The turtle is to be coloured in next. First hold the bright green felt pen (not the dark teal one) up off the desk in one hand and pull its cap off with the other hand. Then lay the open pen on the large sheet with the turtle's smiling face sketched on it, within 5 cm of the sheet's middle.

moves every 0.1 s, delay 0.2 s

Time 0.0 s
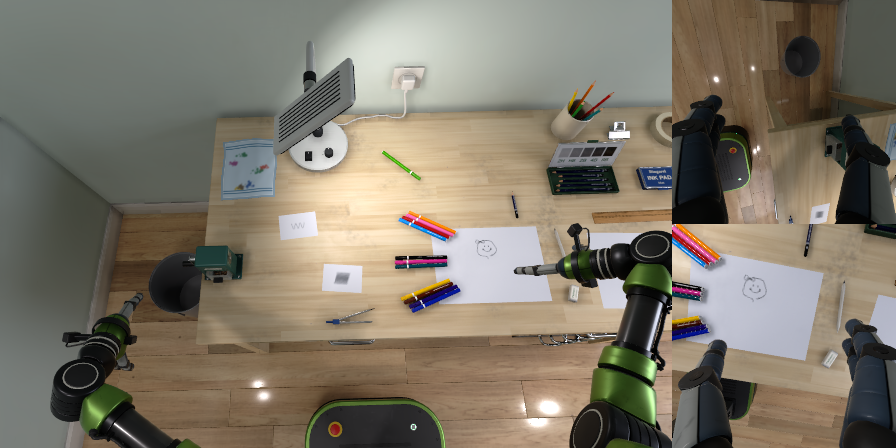C569 R627730313494594533596496528126t500425646i512574647m488574647e606669225 L390730275483596521513481597126t500575645i512426647m488426647e469674200

R500499499 L500499499
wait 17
R499499500t500501500i500499500m500499500 L501499500t500499500i500501500m500501500
R496495505502499500500t500509500i500491500m500491500 L508493504502503498500t500491500i500509500m500509500
R491490512504497500500t500512500i500488500m500488500 L516486508504505496500t500488500i500512500m500512500
R486483520507495501500t500511500i500489500m500489500 L526477513507509494500t500489500i500511500m500511500
R481478526509493501500t500510499i500490499m500490499 L534470517509512492500t500489500i500511500m500511500
R476473531511492501500t500511500i500489500m500489500 L542464521511515491500t500489500i500511500m500511500
R473470534512492501500t500511500i500489500m500489500 L548460522511517490500t500489500i500511500m500511500
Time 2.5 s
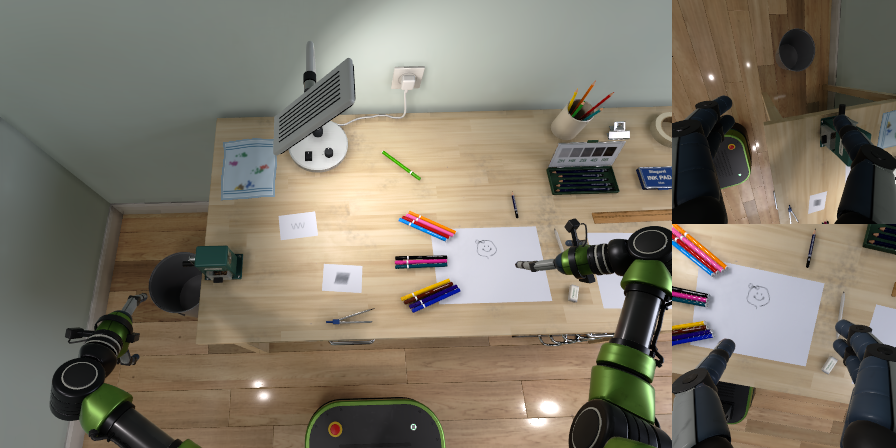C569 R624726318492592537595495531106t500438646i512561647m488561647e605668227 L396725279489596527519475595106t500563646i512439647m488439647e471674199

R471468536512492501500t500512500i500488500m500488500 L551457522511518489500t500489500i500511500m500511500
R471467536511491501500t500511497i500489496m500489496 L551456522511519489500t500489497i500511496m500511496
R470466536511491500500t500511492i500489491m500489491 L551455521510519489500t500489493i500511492m500511492
R469466535510491500500t500513485i500487485m500487485 L551455521509520489500t500488487i500513486m500513486
R469466535510491500500t500512487i500489488m500489488 L552454520508520489500t500488486i500512487m500512487
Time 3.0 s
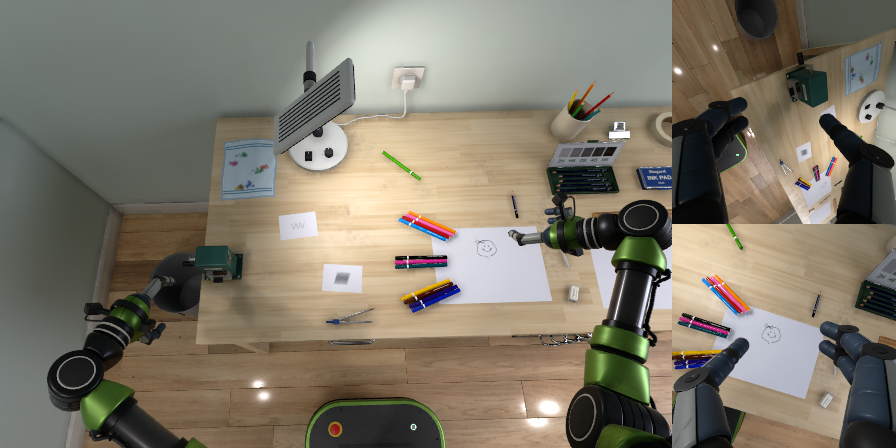C569 R612713334486585551590490542070t500455644i512543645m488543645e604665234 L417708289511590542536457583071t500545644i512457645m488457645e472674199

R469466534509491500500t500511491i500489492m500489492 L552454520508521490500t500489491i500511492m500511492
R469466534508492499500t500510496i500490497m500490497 L553454519507521490500t500489496i500510497m500510497
R469465534508492499500t500507499i500494499m500494499 L553454519507521491500t500491498i500506499m500506499
R469464533507492499500t500505500i500495500m500495500 L553453518506521491500t500494499i500506499m500506499
R468465532507492499500t500505500i500496500m500496500 L552453518505521492500t500497498i500503499m500503499
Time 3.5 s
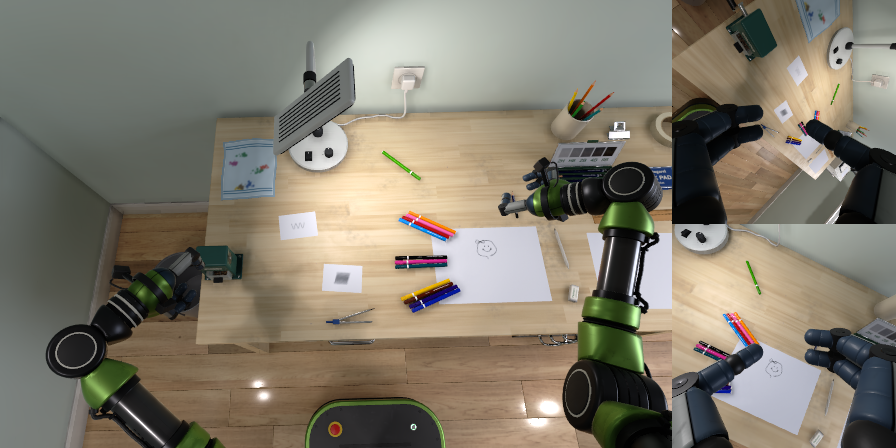C569 R598699350480578559584483551035t500473629i512525631m488525631e602660244 L440688298537582544551443564035t500527630i512474631m488474631e469674203

R468464532507492498500t500505498i500496499m500496499 L552453517505521493500t500492496i500507498m500507498
R468464532507492498500t500502500i500498500m500498500 L553453517505522493500t500497499i500502499m500502499
R468463532506492498500t500505498i500496499m500496499 L553453516505522493500t500494498i500505499m500505499
R468463531506493498500t500499501i500500501m500500501 L553453516504521494500t500503502i500498501m500498501
R467463530505493497500t500499501 L553452515504521494500
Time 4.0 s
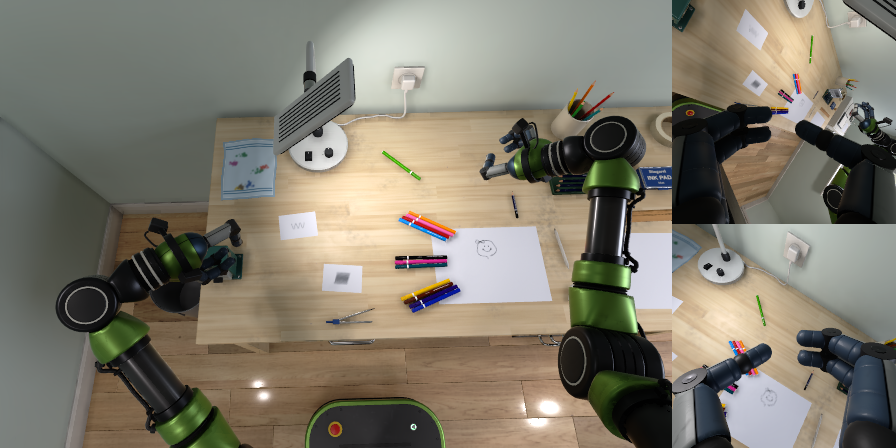C569 R585684365474572564577475559024t500479629i512520630m488520630e599652256 L464668306558574535562433541021t500519627i512481629m488481629e465671214

R467463529505493497500 L554452514503521495500t500504502
R467462529505493497500 L554452513503520495500
R468462528506493497500 L553453512503520495500
R470464524505494497500 L548456510503518496500
R474468520505495498500 L542461508503515497500
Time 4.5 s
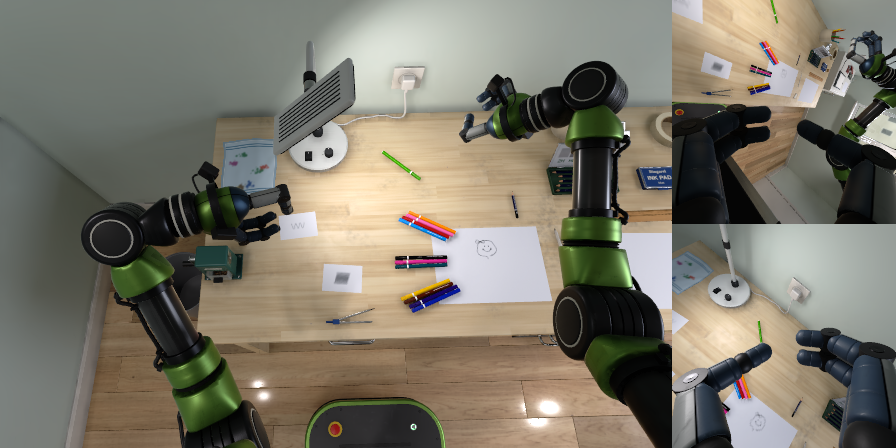C569 R570668379470568566569467565024t500479629i512520631m488520631e593639269 L487647312571568518566427518025t500522629i512479630m488479630e464665231

R479475514504496498500 L533470506502511497500
R485481510 L525477503502508498500
R491488504 L515486501501505498500
R496493501
hold
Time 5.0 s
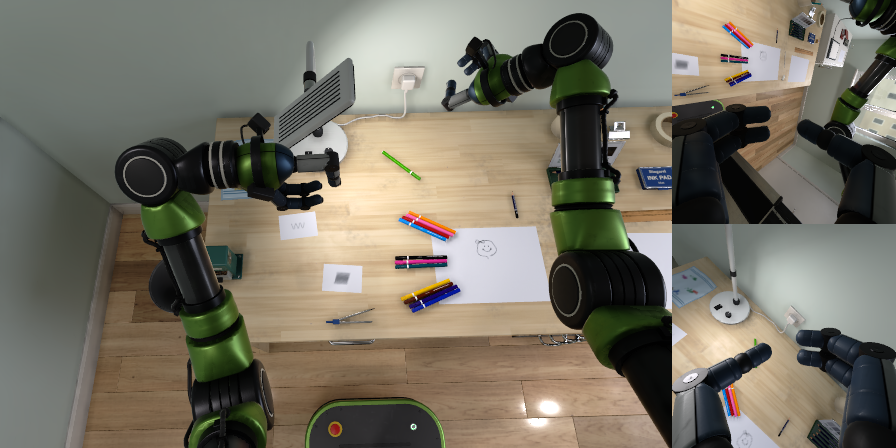C569 R560657387468566568564461567024t500479629i512520631m488520631e589630276 L503633315576565505565424503025t500522629i512479630m488479630e467660243

hold
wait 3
R501499497 L500499498
hold
hold
hold
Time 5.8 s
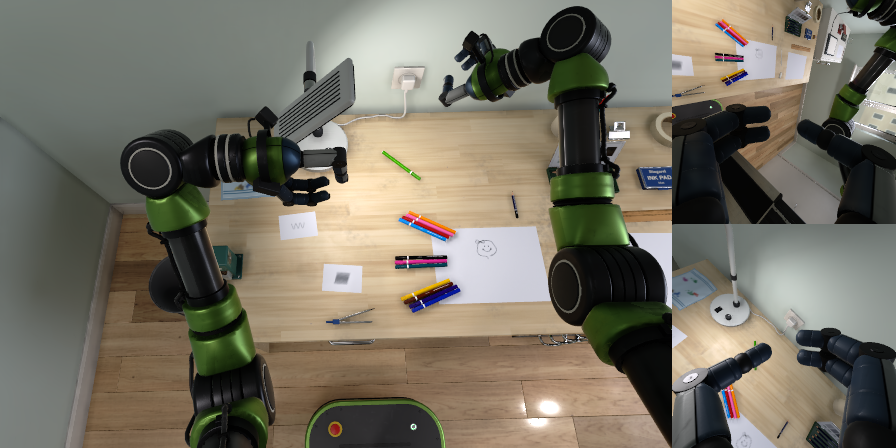C569 R560656387468566568564461567024t500479629i512520631m488520631e589631276 L504632315577564505564423502025t500522629i512479630m488479630e467660243

hold
L501500498
R500502498e500500502 L501503498e500502501
R500505498e500503502 L501506498e500506502
R500510498e500508502 L500510498e500510502
R500514499e500512502 L500514499e500514503
R501518499e500516502 L500518499e500518503
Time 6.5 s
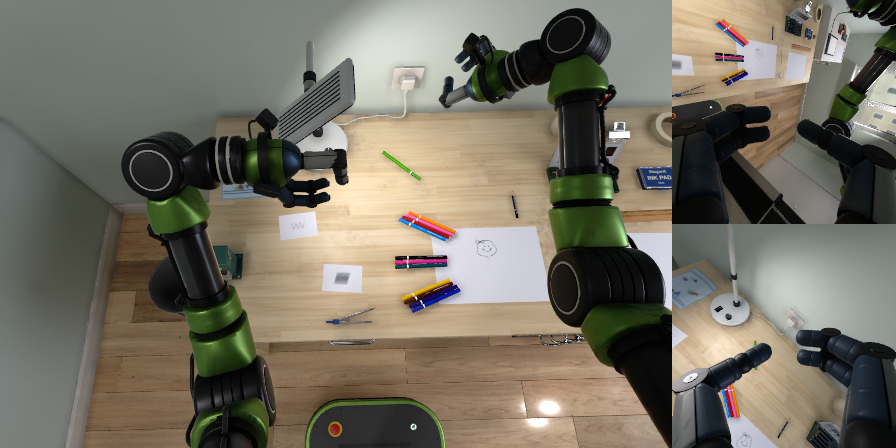C569 R560657387468566568564461567024t500479629i512520631m488520631e589632276 L504634315577564505564423502025t500522629i512479630m488479630e467662243

R501522499e500520502 L500522499e500522502
R501525498e500522502 L500525499e500524502
R500528498e500524501 L500529499e500526500
R500530498e500524501 L500531498e501527499
R500530498e500524501 L501530498e501526499
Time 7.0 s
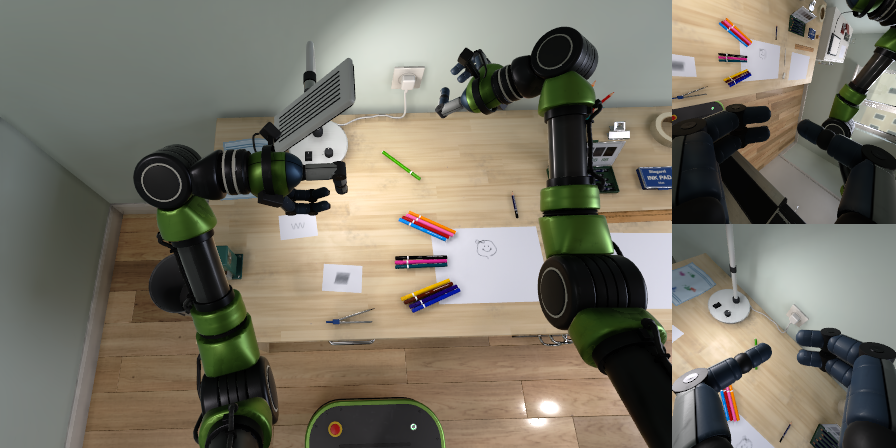C569 R560666387468566568564461567024t500479629i512520631m488520631e589642276 L504643315577564505564423502025t500522629i512479630m488479630e467671243

R500527498e500522502 L501526498e500525501
R500524499e500522502 L501524499e500524502
R500524499e500522502 L500524499e500524503
R500523499e500522502 L500523499e500524503
R500524498e500522502 L500524499e500524502
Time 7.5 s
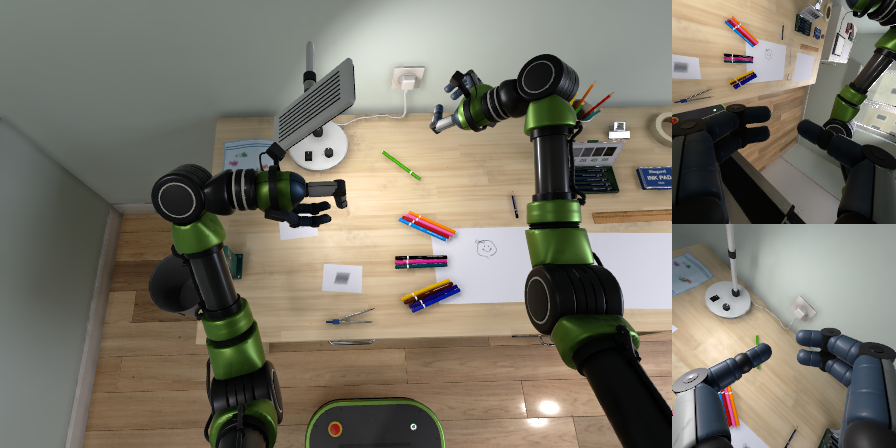C569 R560679387468566568564461567024t500479629i512520631m488520631e589653275 L504656315577564505564423502025t500522629i512479630m488479630e467683242

R500523498e500522502 L500524499e500524502
R501524498e500522502 L500525499e500524501
R501524499e500522502 L500525499e500524502
R501524499e500522502 L500524499e500524502
R500523499e500522502 L501524498e500524502
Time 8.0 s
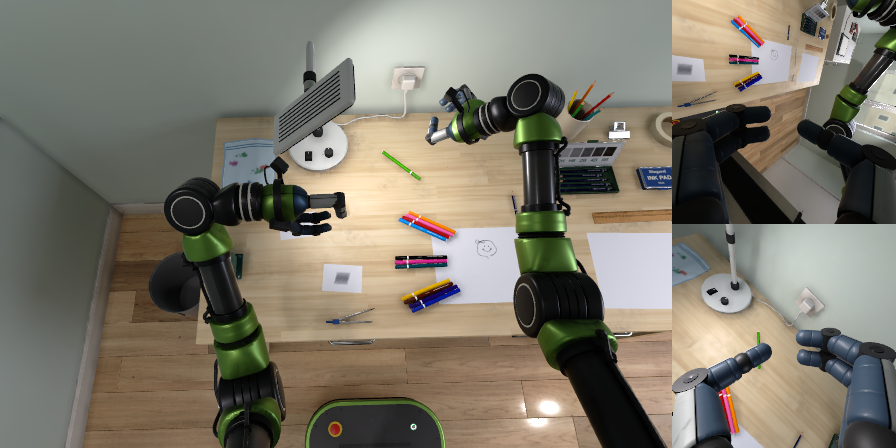C569 R560690387468566568563461567024t500479629i512520631m488520631e589664275 L504667315577564505564423502025t500522629i512479630m488479630e467694242

R500523498e500522502 L501523498e500524502
R500523498e500522502 L501524498e500524502
R500524498e500522502 L500524499e500524502
R500524499e500522502 L500524499e500524502
R500525499e500523502 L500525499e500525502
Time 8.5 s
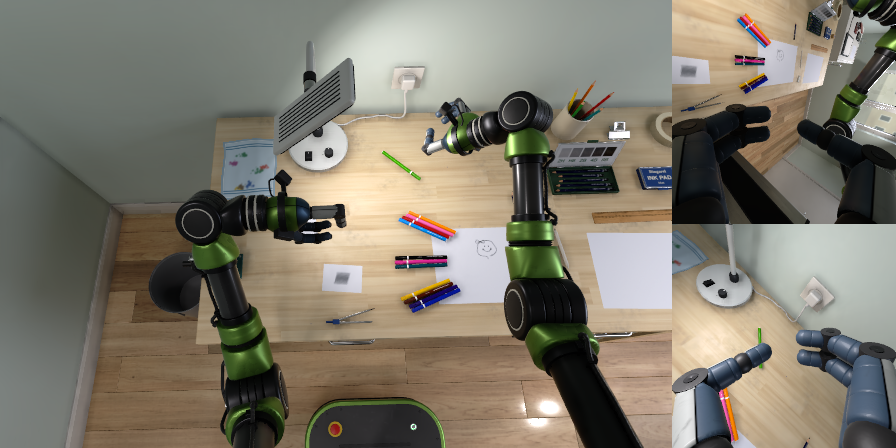C569 R560700387468566568564461567024t500479629i512520631m488520631e589675275 L504677315577564505564423502025t500522629i512479630m488479630e467704242

R500525499e500523502 L500525499e500525502
R500525498e500523502 L500525499e500525502
R500524498e500523502 L500524499e500524502
R501525498e500523501 L500525499e500525501
R501525499e500523502 L500525499e500525501
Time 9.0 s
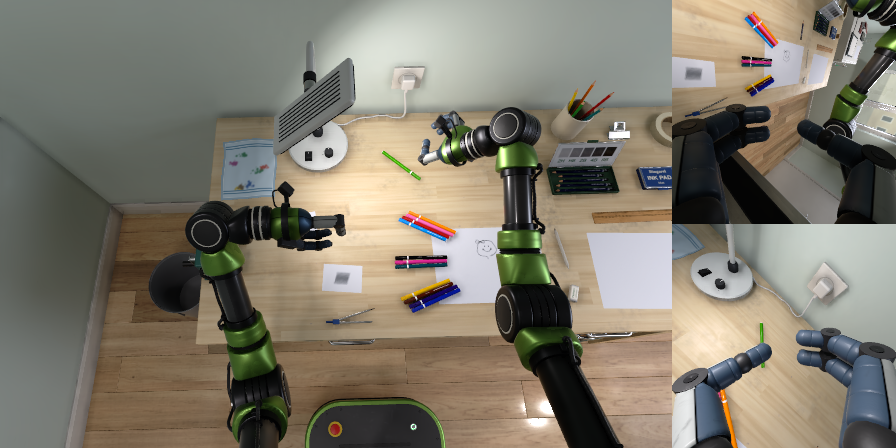C569 R560712387468566568564461567024t500479629i512520631m488520631e589686275 L504688315577564505564423502025t500522629i512479630m488479630e467716242

R501524499e500523502 L500525499e500525502
R500524499e500523502 L501525499e500525502
R500525499e500523502 L501526499e500525501
R500524498e500523502 L501524498e500525501
R500524498e500523502 L500524498e500525501
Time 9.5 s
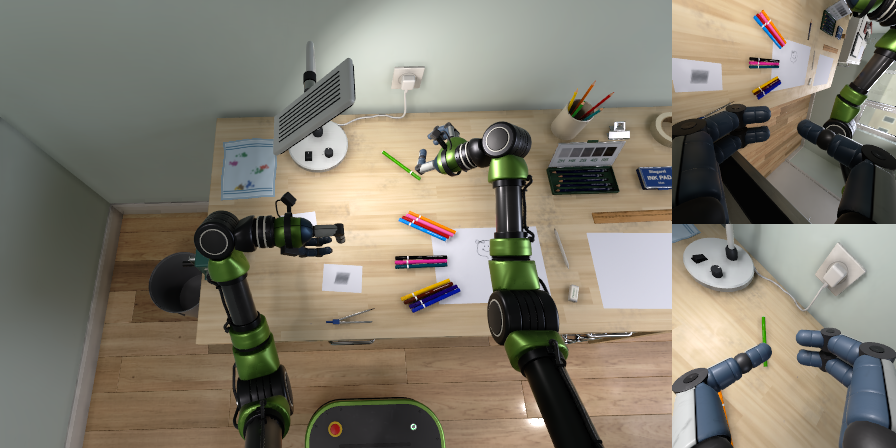C569 R560723387468566568564461567024t500479629i512520631m488520631e589697276 L504700315577564505564423502025t500522629i512479630m488479630e467727242

R500524498e500523502 L500524499e500524502
R500524499e500523502 L500524499e500524502
R500525499e500523502 L500525499e500525502
R500525499e500523502 L500525499e500525502
R500524499e500523502 L500525499e500525502
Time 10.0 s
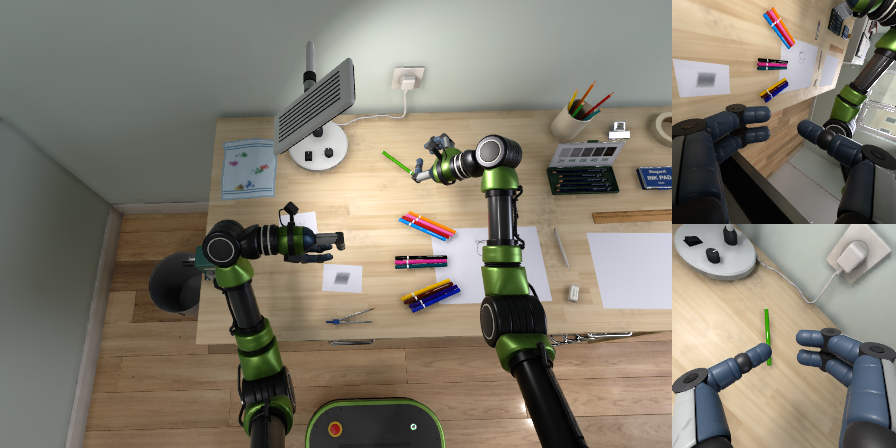C569 R560734387468566568564461567024t500479629i512520631m488520631e589708276 L504710315577564505564423502025t500522629i512479630m488479630e467738242

R500525499e500524501 L500526499e500525501
R500524499e500524502 L500525499e500525501
R501525499e500524501 L500525499e500525501
R501523499e500523502 L500523499e500525502
R501521499e500523502 L501521499e500524503
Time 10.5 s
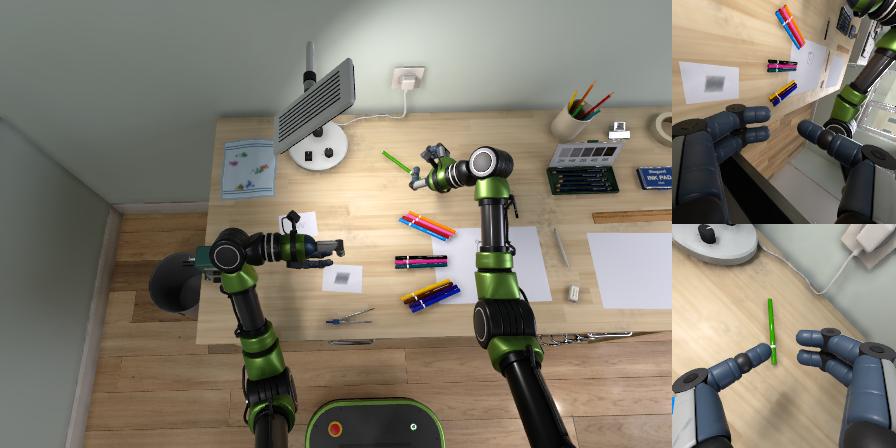C569 R560745387468566568564461567024t500479629i512520631m488520631e589720276 L504722315577564505564423502025t500522629i512479630m488479630e467749242

R500517498e500521502 L501517499e499521504
R500513498e500515502 L501513499e500516503
R500509499e500509502 L500509499e500510502
R500505499
hold
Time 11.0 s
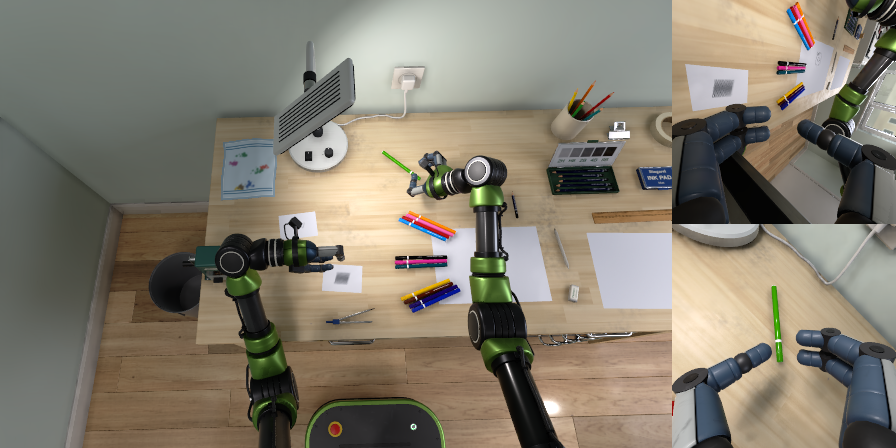C569 R560753387468566568564461567024t500479629i512520631m488520631e589727276 L504729315577564505564423502025t500522629i512479630m488479630e467757243

L500501499
hold
hold
hold
R499507502
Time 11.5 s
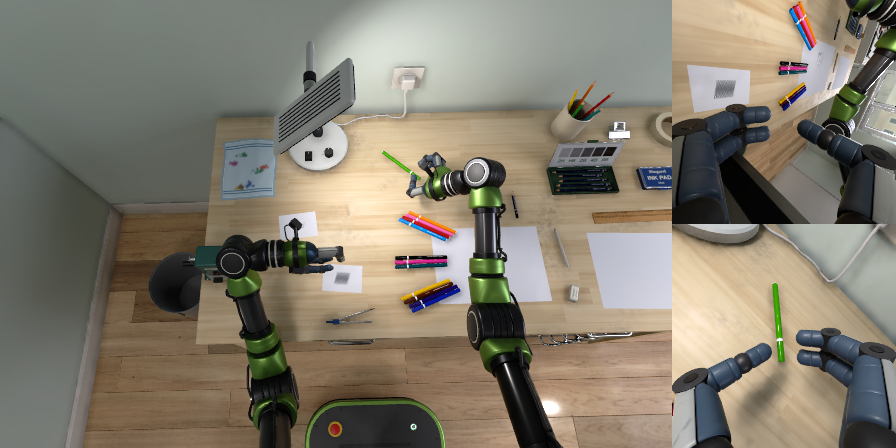C569 R560754387468566568564461567024t500479629i512520631m488520631e589729276 L504731315577564505564423502025t500522629i512479630m488479630e467758243

R497515505500499499500
R496520507
R497521508
R500521508501500500500
R502521508
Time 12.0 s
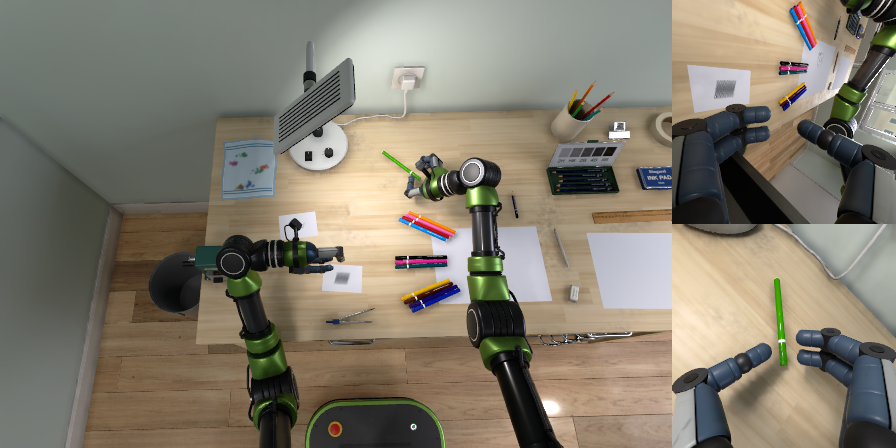C569 R559760389468566568563461568024t500479629i512520631m488520631e589726277 L504731315577564505564423502025t500522629i512479630m488479630e467758243

R503517506
R502512503
hold
hold
R501504499
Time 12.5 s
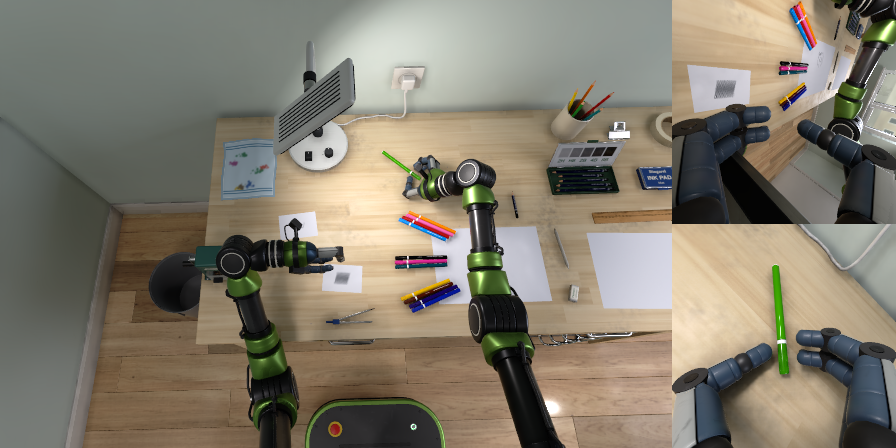C569 R559766392468565569563460567023t500480629i512520631m488520631e589723279 L504731315577564505564423502025t500522629i512479630m488479630e467758243

hold
Rt500498502
Rt500502502i500495500m500495500
Rt500503502
Rt500504501i500494500m500494500
Rt500504501i500494500m500494500
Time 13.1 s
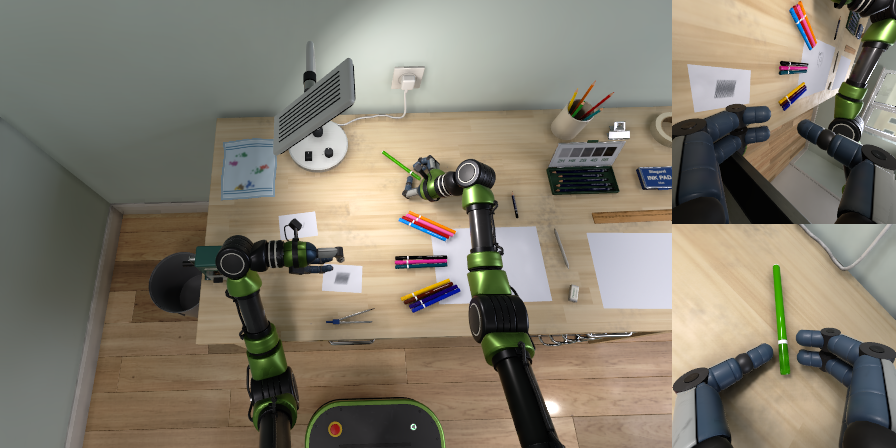C569 R559767392467565568563461567019t500482629i512518631m488518631e589723279 L504731315577564505564423502025t500522629i512479630m488479630e467758243

Rt500504501i500494500m500494500
Rt500504501i500494500m500494500
Rt500504501i500494500m500494500
Rt500502500i500494499m500494499
Ri500499499m500498499
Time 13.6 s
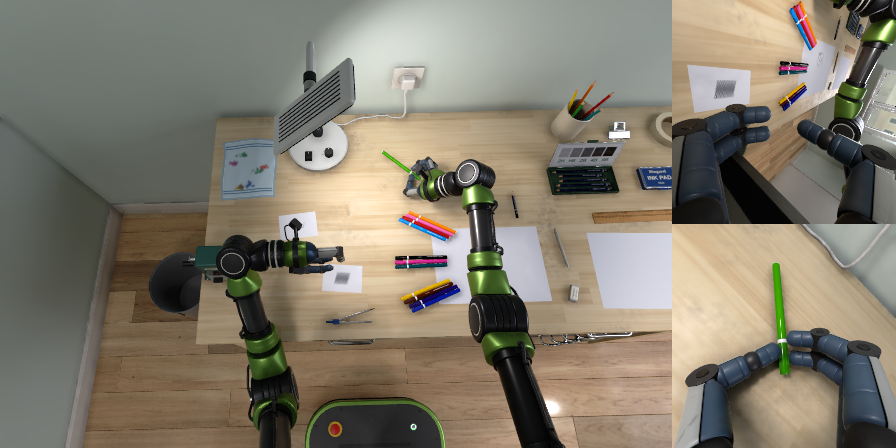C569 R559767392468565569563461567004t500489629i512510631m488511631e589723279 L504731315577564505564423502025t500522629i512479630m488479630e467758243

R500502498t500502498i500500499m500497498
Ri500500499
Rt500503498i500498499m500496498
hold
hold
